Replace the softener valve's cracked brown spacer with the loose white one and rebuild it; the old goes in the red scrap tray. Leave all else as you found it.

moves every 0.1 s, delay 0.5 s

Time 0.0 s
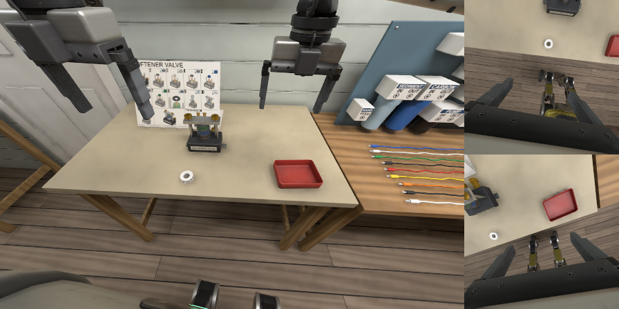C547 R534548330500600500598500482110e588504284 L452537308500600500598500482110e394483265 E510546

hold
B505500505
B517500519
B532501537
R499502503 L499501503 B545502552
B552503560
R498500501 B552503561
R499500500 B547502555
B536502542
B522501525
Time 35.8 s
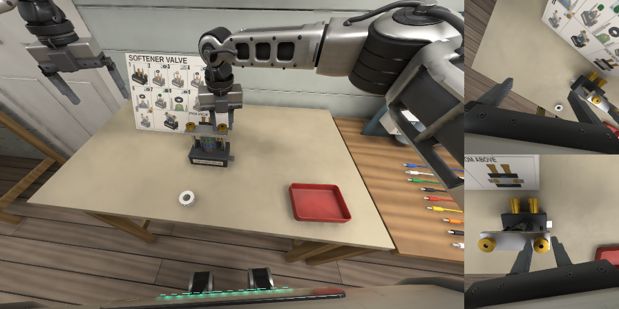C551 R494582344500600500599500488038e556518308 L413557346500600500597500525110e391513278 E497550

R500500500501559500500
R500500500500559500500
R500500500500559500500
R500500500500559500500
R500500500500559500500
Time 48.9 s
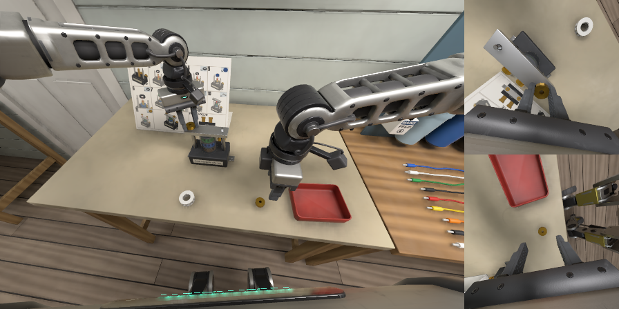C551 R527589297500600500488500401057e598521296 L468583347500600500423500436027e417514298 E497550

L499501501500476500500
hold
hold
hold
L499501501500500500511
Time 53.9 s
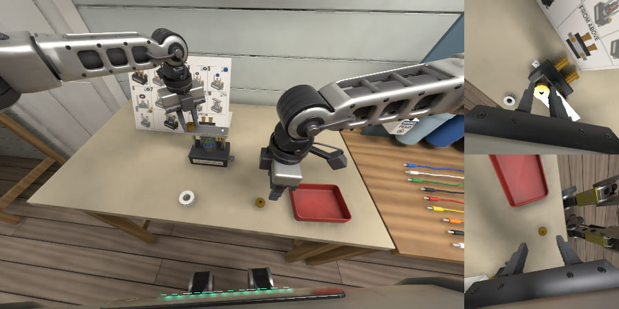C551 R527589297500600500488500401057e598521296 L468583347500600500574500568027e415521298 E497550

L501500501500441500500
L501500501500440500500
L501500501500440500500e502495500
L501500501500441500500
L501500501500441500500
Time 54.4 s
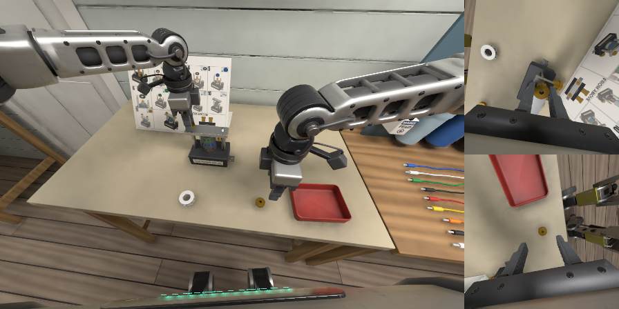C551 R527589297500600500488500401057e598521296 L468582347500600500472500596027e416519298 E497550

R500500500 L501500501500441500500e503493500
L500500501500440500500
L500500501500440500500
L500500501500441500500
L500500501500441500500
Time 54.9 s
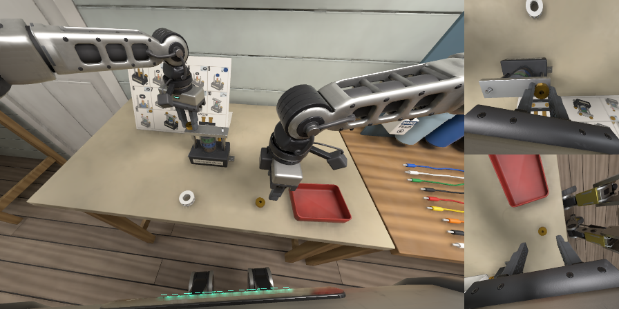C551 R527589297500600500488500401057e598521296 L468582347500600500401500516027e416517298 E497550

L500500501500441500500
L500500501500441500500e504492500
L500500501500445500500
L499500501500452500500
L499500501500466500500
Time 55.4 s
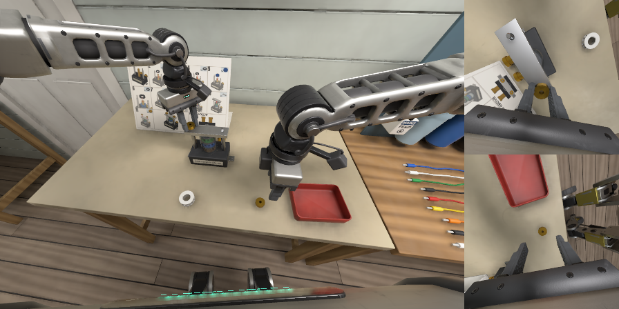C551 R527589297500600500488500401057e598521296 L468582347500600500443500418027e417514298 E497550

L499500501500485500500
L500500500500496500500
hold
hold
L499500500500501500511
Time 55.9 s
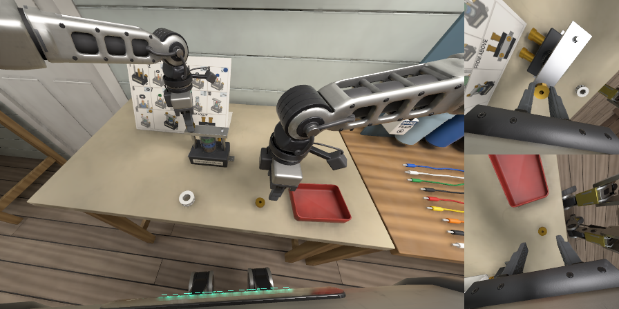C551 R527589297500600500488500401057e598521296 L468582347500600500530500405027e418511297 E497550

hold
hold
hold
L501500500500508500500
L501500500500523500500
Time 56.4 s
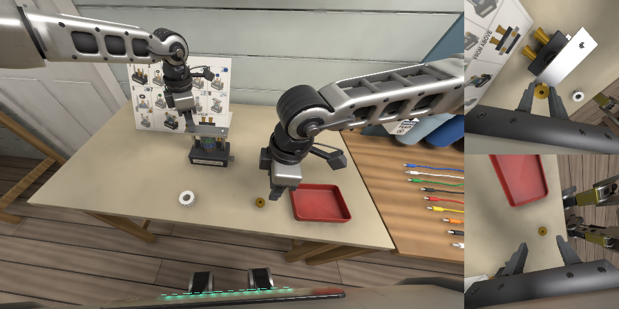C551 R527589297500600500488500401057e598521296 L468582347500600500533500406027e418511297 E497550

L500501500500539500500
L499501500500551500500
L500500500500557500500
L500499500500559500500
L500500500500559500500
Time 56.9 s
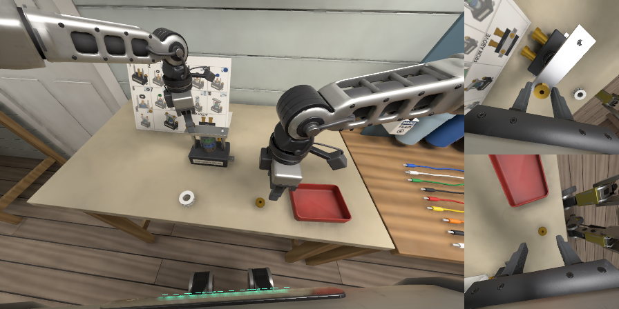C551 R527589297500600500488500401057e598521296 L468582347500600500518500402038e418511297 E497550

L500500500501559500500e499502500
L500500500500559500500
L500500500500559500500
L500501500500559500500
L500500500500560500500
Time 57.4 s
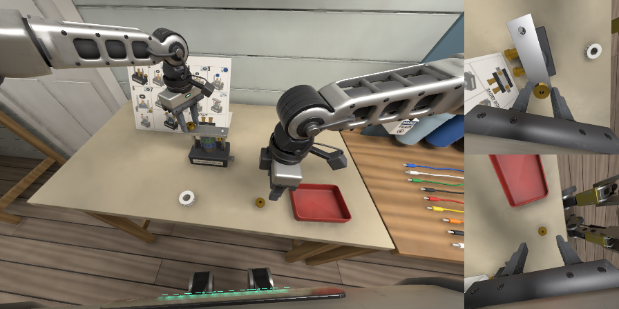C551 R527589297500600500488500401057e598521296 L468582347500600500424500435038e417515298 E497550

L500499500500560500500
L500500500500559500500
L500501500500559500500e499502500
L500500500500559500500
L500500500500559500500
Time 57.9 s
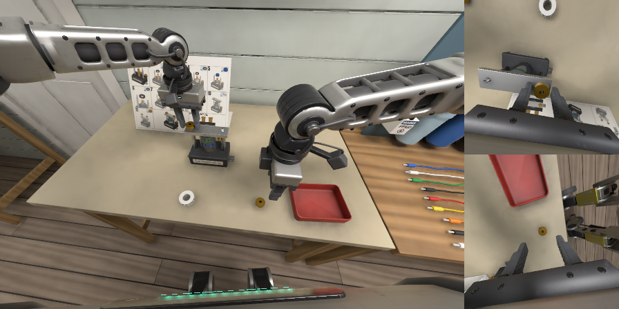C551 R527589297500600500488500401057e598521296 L468582347500600500409500541038e416517298 E497550

L500500500500559500500
L500500500499559500500
L500500500500559500500
L500501500500559500500
L500500500500559500500e500500500
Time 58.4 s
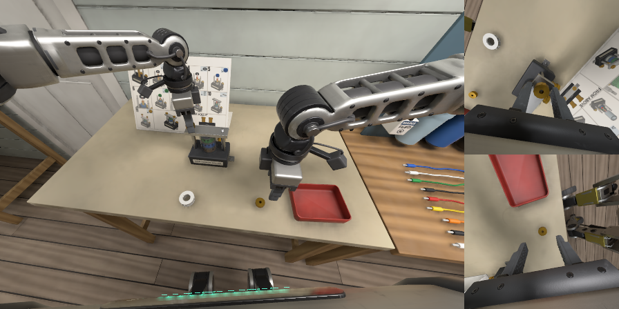C551 R527589297500600500488500401057e598521296 L468583347500600500497500600038e416520298 E497550

L501500500500559500500
L500499500500560500500
L500500500499555500500
L500500500500545500500
L500500500500531500462
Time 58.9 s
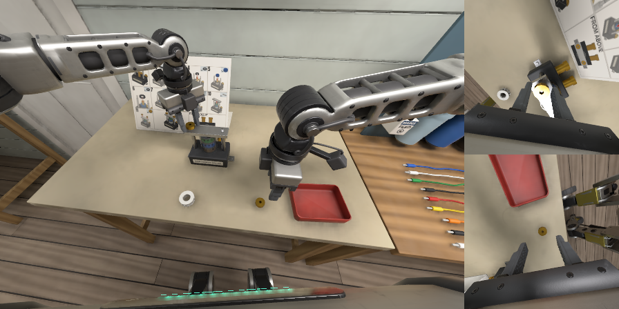C551 R527589297500600500488500401057e598521296 L468583347500600500588500547038e415522298 E497550

L500500500500514500500
hold
hold
L500500500500492500500
L500500500500477500500
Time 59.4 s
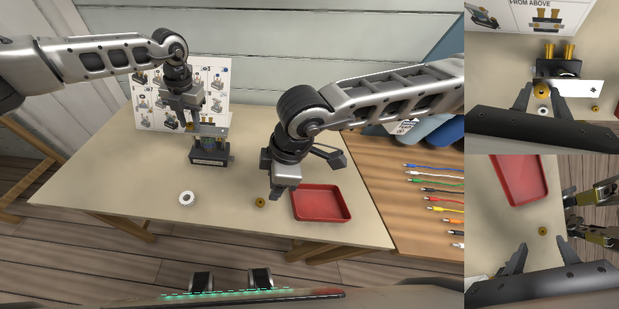C551 R527589297500600500488500401057e598521296 L468582347500600500591500460028e415523298 E497550

L500500500500461500500
L500500500500449500500e501495500
L500500500500443500500
L500500500500441500500
L500500500500440500500
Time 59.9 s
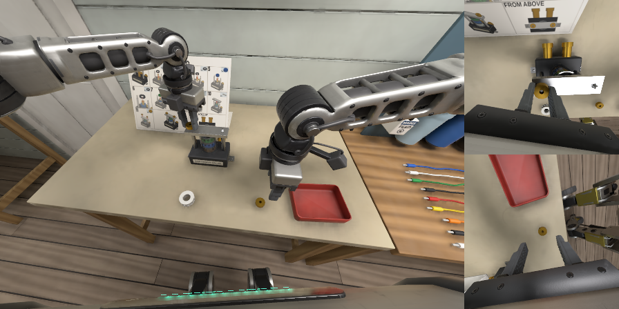C551 R527589297500600500488500401057e598521296 L468582347500600500596500472027e415523298 E497550

L500500500500440500500
L500500500500441500500
L500500500500441500500e501495500
L501500500500441500500
L501500500500441500500
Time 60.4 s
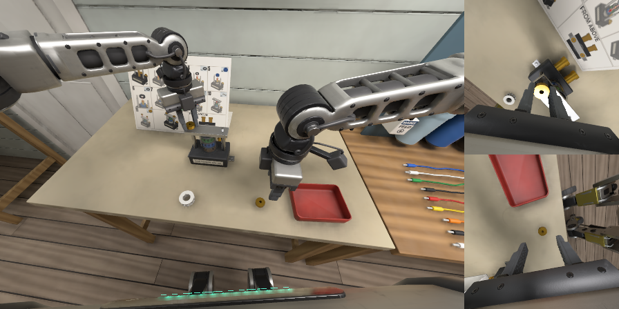C551 R527589297500600500488500401057e598521296 L468582347500600500572500569027e415521298 E497550

L501500500500441500500
L500500500500441500500e502493500
L500500501500441500500
L500500501500440500500
L500500501500440500500
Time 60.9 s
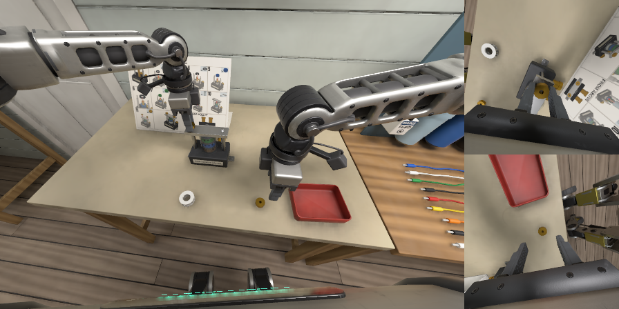C551 R527589297500600500488500401057e598521296 L468582347500600500469500595027e416519298 E497550

L500500501500441500500
L500500501500441500500
L500500501500440500500e503493500
L500500501500440500500
L500500501500441500500
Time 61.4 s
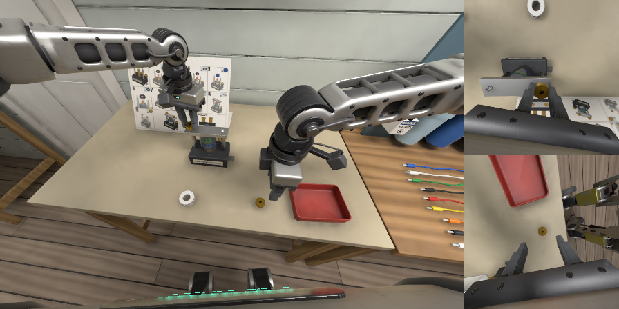C551 R527589297500600500488500401057e598521296 L468582347500600500401500514027e416517298 E497550

L500500501500441500500
L500500501500441500500
L500500501500446500500e503492499
L500500500500454500500
L500500500500468500500
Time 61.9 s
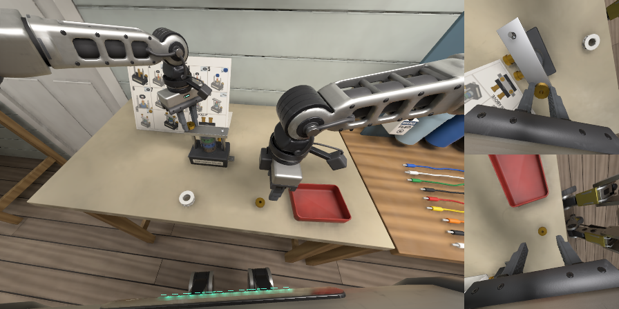C551 R527589297500600500488500401057e598521296 L468582347500600500445500417027e417514298 E497550

L500500500500486500500
hold
hold
L500500500500500500511
hold
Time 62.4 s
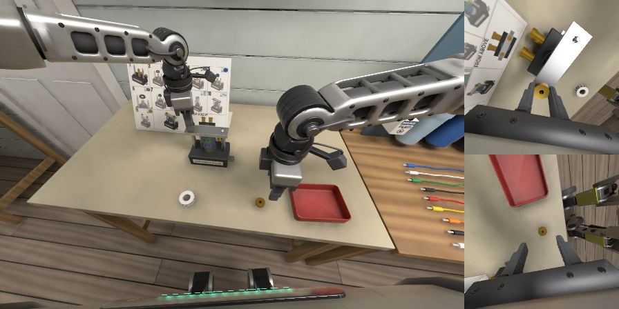C551 R527589297500600500488500401057e598521296 L468582347500600500531500405027e418511297 E497550

L500500500500503500500
L500500500500516500500
L500501500500531500500
L499501500500545500500
L500500500500555500500
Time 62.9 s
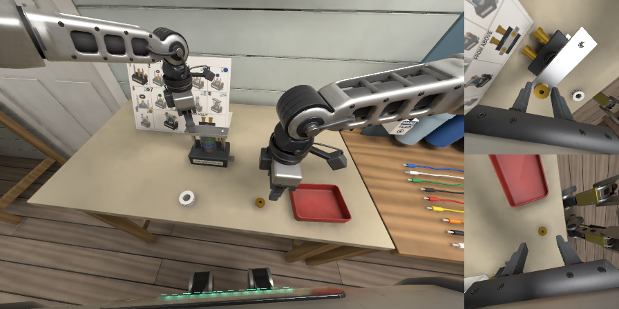C551 R527589297500600500488500401057e598521296 L468582347500600500533500406038e419511297 E497550

L500500500500559500500
L500500500500559500500
L500500500500559500500
L500500500500559500500e499503500
L500500500500559500500
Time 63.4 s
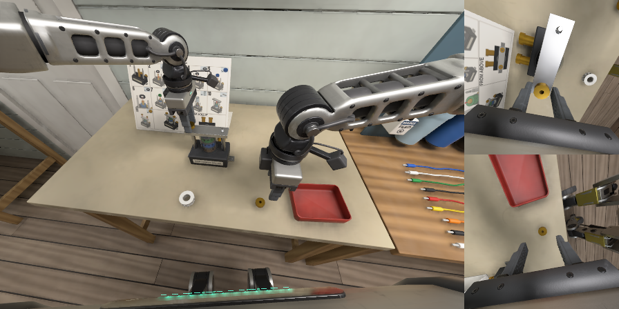C551 R527589297500600500488500401057e598521296 L468582347500600500469500405038e417513297 E497550

L500500501500559500500
L500500500500559500500
L500500500500559500500
L500500500500559500500
L500500500500559500500
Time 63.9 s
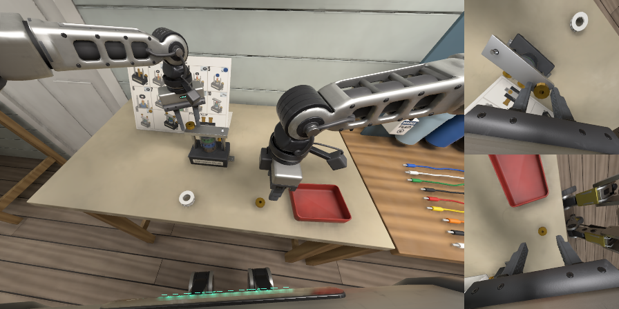C551 R527589297500600500488500401057e598521296 L468582347500600500401500486038e417516298 E497550

L500500500500559500500e500500500
L500500500500559500500
L500500500500559500500
L500500500499560500500
L500500500499560500500
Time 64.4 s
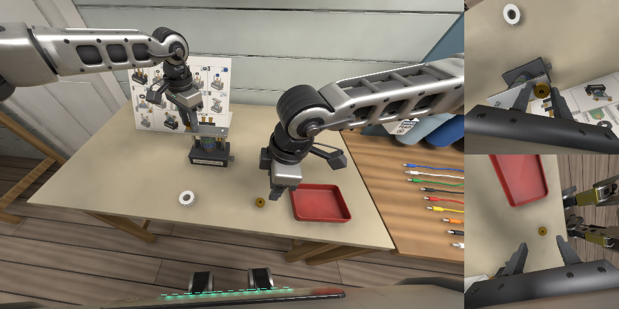C551 R527589297500600500488500401057e598521296 L468582347500600500444500583038e416519298 E497550

L501500500500559499500
L500500500500559500500
L499500500500559500500
L500500500500559500500e500500500
L500500500500558500500
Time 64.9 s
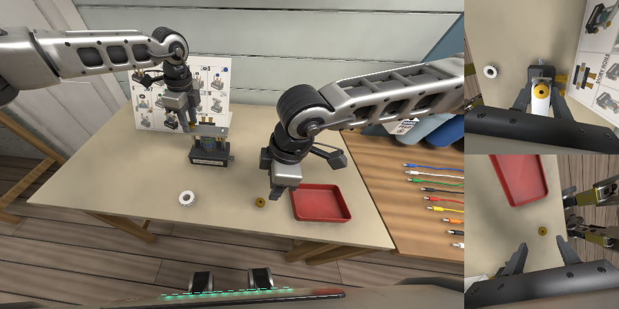C551 R527589297500600500488500401057e598521296 L468582347500600500551500586038e416521298 E497550

L501500500500550500500
L500501500500539500462
L500500500500522500500
L500500500500508500500
hold
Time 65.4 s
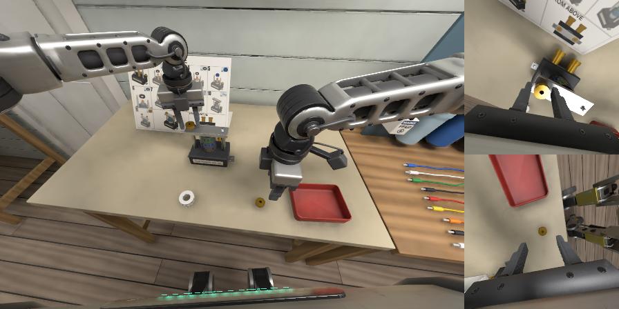C551 R527589297500600500488500401057e598521296 L468582347500600500600500493038e415522298 E497550

L500500500500497500500
L500500500500484500500
L500500500500468500500
L500500500500454500500
L500500500500446500500e501495500
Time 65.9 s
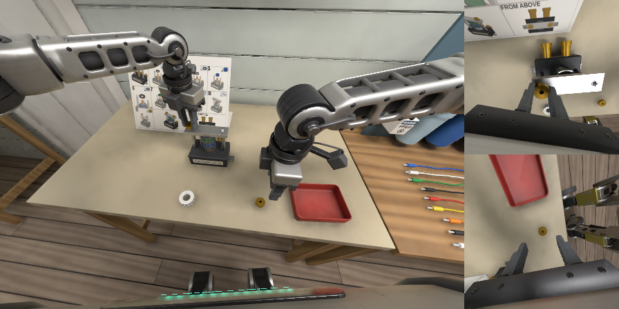C551 R527589297500600500488500401057e598521296 L468582347500600500590500456027e415523298 E497550

L500500500500442500500
L500500500500441500500
L500500500500441500500
L500500500500441500500
L501500500500440500500
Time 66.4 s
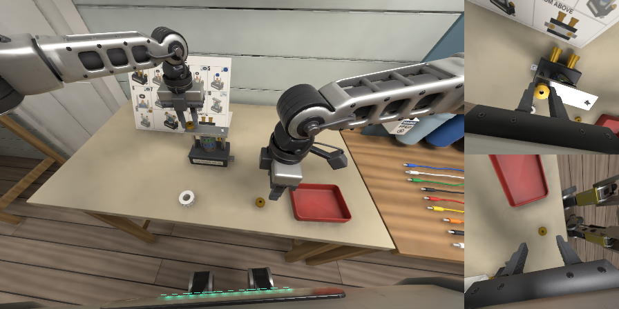C551 R527589297500600500488500401057e598521296 L468582347500600500598500520027e415522298 E497550

L501500500500440500500e502493500
L501500500500441500500
L501500500500441500500
L501500500500441500500
L501500501500441500500
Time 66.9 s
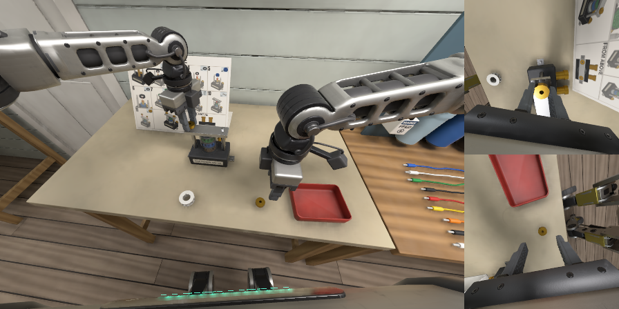C551 R527589297500600500488500401057e598521296 L468582347500600500524500597027e415520298 E497550

L501500501500441500500
L500500501500441500500
L500500501500440500500e502491499
L500500501500440500500
L500500501500441500500
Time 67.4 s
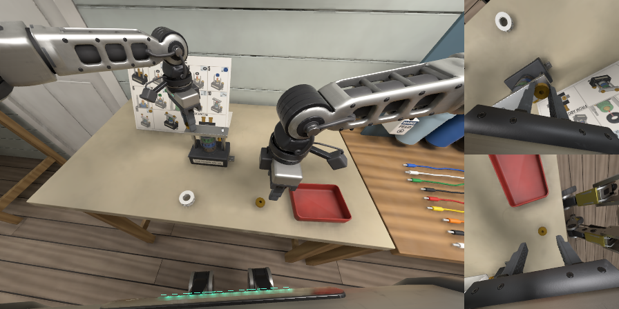C551 R527589297500600500488500401057e598521296 L468582347500600500424500564027e416518298 E497550

L500500501500441500500
L500500501500441500500
L500500501500441500500
L500500501500440500500
L500500501500442500500
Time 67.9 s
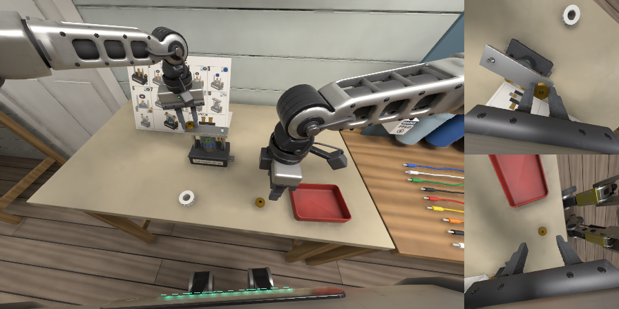C551 R527589297500600500488500401057e598521296 L468582347500600500409500459027e417515298 E497550

L500500501500450500500
L500500500500460500500
L500500500500477500500
hold
hold
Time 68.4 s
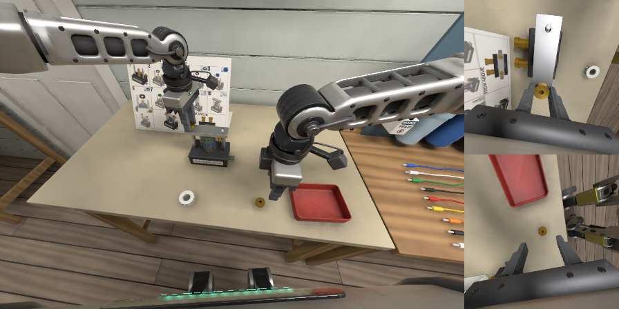C551 R527589297500600500488500401057e598521296 L468582347500600500496500400027e418512297 E497550

L500500500500500500511
hold
hold
hold
L499500500500502500500
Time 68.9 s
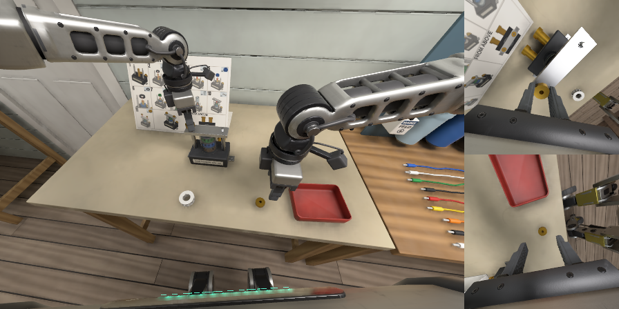C551 R527589297500600500488500401057e598521296 L468582347500600500533500406027e418511297 E497550

L500500500500510500500
L500500500500521500500
L500500500500537500500e500500500
L500500500500551500500
L500500500500558500500
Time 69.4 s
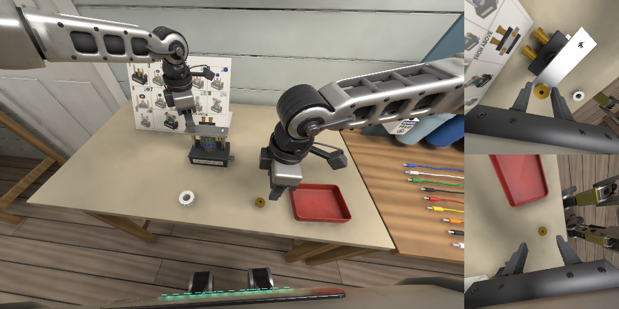C551 R527589297500600500488500401057e598521296 L468582347500600500532500405038e418511297 E497550

L500500500500559500500
L500500500500559500500
L500500500500559500500
L500500500500559500500
L500500500500559500500
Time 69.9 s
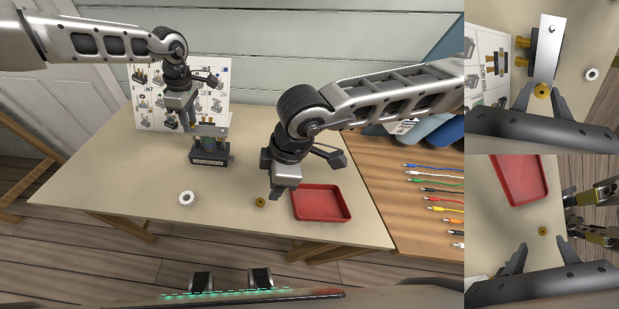C551 R527589297500600500488500401057e598521296 L468582347500600500459500409038e417513297 E497550

L500500500500559500500
L500500500500559500500e499502500
L500500500500559500500
L500500500500559500500
L500500500500559500500
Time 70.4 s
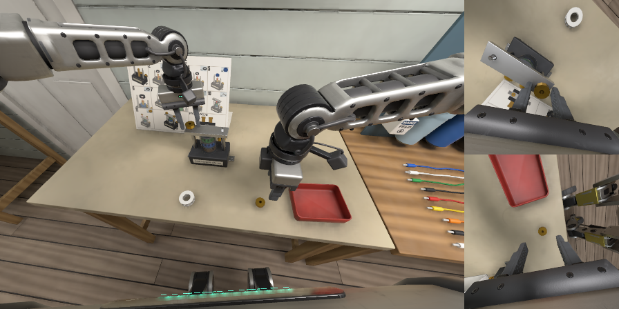C551 R527589297500600500488500401057e598521296 L468582347500600500400500497038e416517298 E497550

L500500500500559500500
L500500500500559500500
L500500500500556499500
L500500500500544500500
L500501500500529500462e501498500
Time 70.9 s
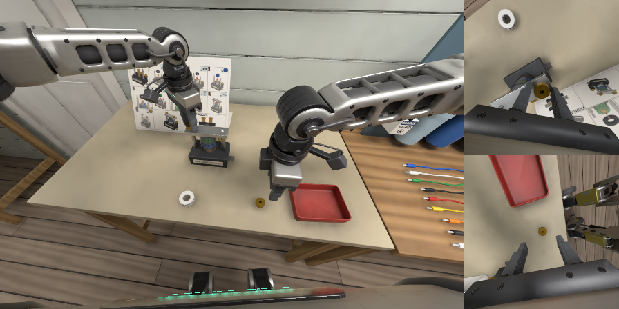C551 R527589297500600500488500401057e598521296 L468582347500600500454500589038e416519298 E497550

L501500500500515500500
hold
hold
L500499500500498500500
L500499500500490500500
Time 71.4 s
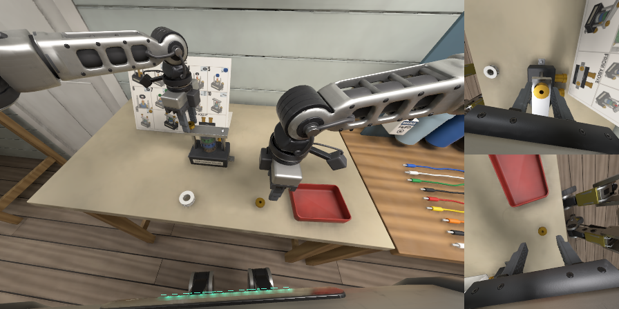C551 R527589297500600500488500401057e598521296 L468582347500600500539500592036e415520298 E497550

L500499500500480500500
L500499500500464500500
L500499500500450500500
L500499500500445500500
L500499500500444500500
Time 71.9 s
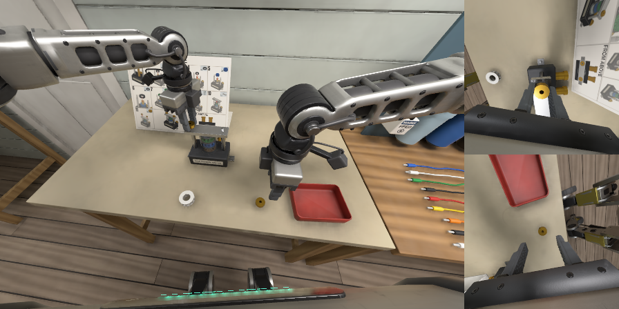C551 R527589297500600500488500401057e598521296 L468582347500600500538500593027e415520298 E497550

L500499500500443500500
L500499500500443500500e502493500
L500499500500443500500
L500499500500443500500
L500499500500444500500
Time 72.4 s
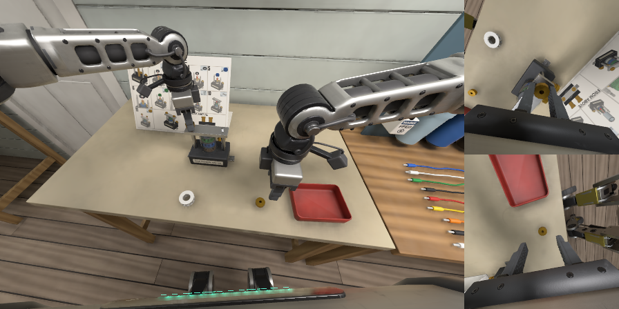C551 R527589297500600500488500401057e598521296 L468582347500600500452500588027e416519298 E497550

L500499500500444500500
L500499500500443500500
L500499500500443500500
L500499500500443500500e503492500
L500499500500443500500
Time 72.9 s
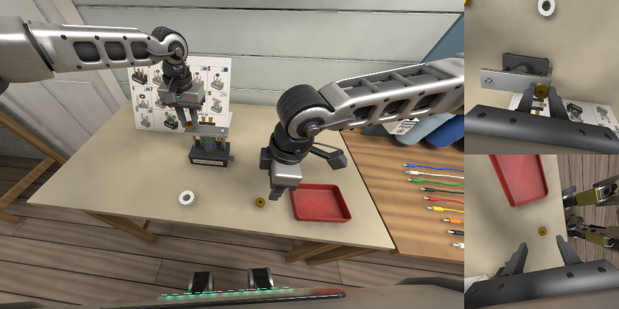C551 R527589297500600500488500401057e598521296 L468582347500600500400500500027e416516298 E497550

L500499500500444500500
L500499500500446500500
L500500500500458500500
L500500500500472500500
L500498500500486500500
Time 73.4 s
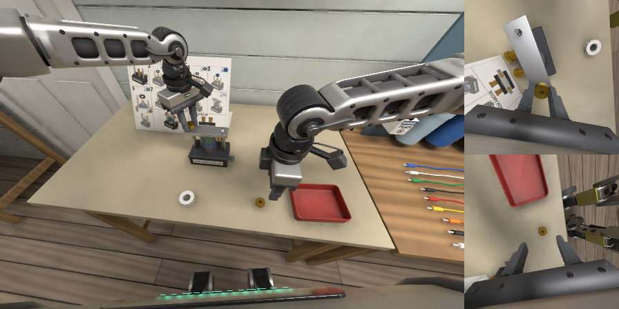C551 R527589297500600500488500401057e598521296 L468582347500600500453500412027e417513297 E497550

L500496500
L500495500
L500495500499500500500
L500496500
L500498500500500500500
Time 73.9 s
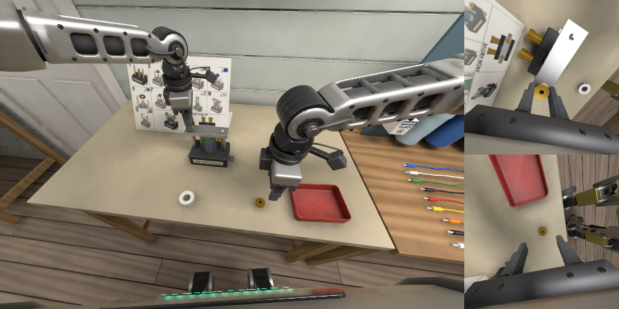C551 R527589297500600500488500401057e598521296 L468582347500600500517500402027e418512297 E497550

hold
hold
R494496507 L500494500
R486491515 L497489500
R474486526 L484492499
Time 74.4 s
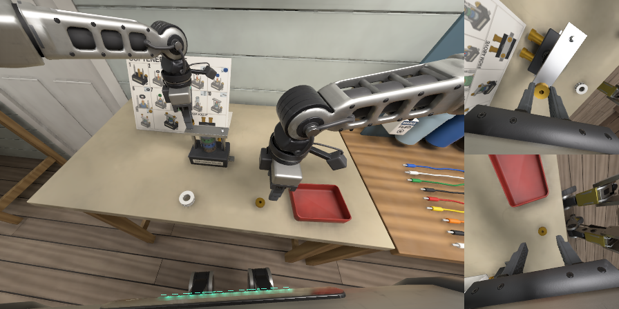C551 R527589297500600500488500401057e598521296 L468579347500600500518500402027e418511297 E497550

R465482535e466489516 L469499498
R460481541 L456509498e473501486
R459481543 L450517498
R459484543 L450524498
R458486543 L452530497
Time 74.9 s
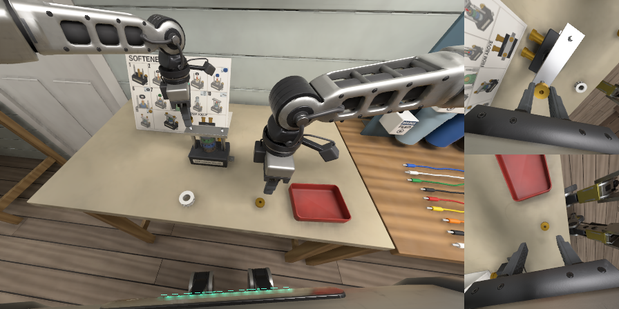C551 R520586303500600500488500401057e591520300 L465576347500600500518500402027e415509296 E497550

R458489543 L456535498
R459493543 L460539498
R463500540 L465544498
R469509533 L471547499
R482521519 L484545499
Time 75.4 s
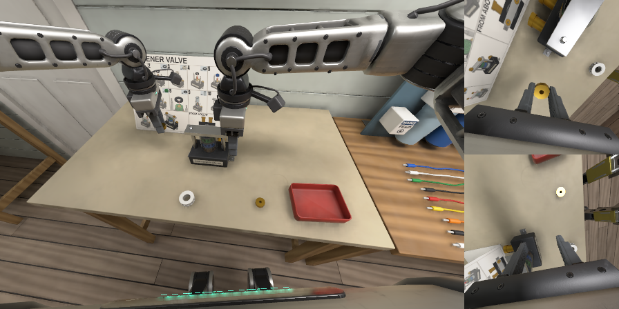C551 R498576327500600499488499401057e567516307 L440587346500600500518500402027e400514288 E497550

R495529507 L495539500
R501525502 L501526500
R501516501 L501515500
R500507500 L500506500
R500503500500500500460
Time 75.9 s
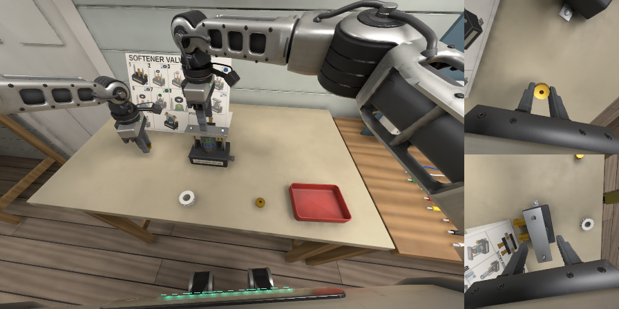C551 R481578345501600499488499401057e542521307 L423611345500600499518499402027e396526285 E497550

R500502500500500500460
R500501500500500500460
R500501500500500500490
R500501500500500500490
R500501500500500500490
